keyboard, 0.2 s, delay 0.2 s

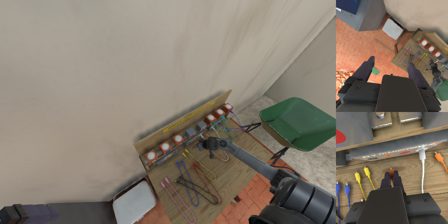R 248 898 352, -21 92 32, 83 0 55, 12. L -265 303 -67, 0 100 0, 53 0 85, 94. Base. Camera 955, 0 79 62, 100 0 0

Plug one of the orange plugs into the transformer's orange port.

R> a1 w2 x12
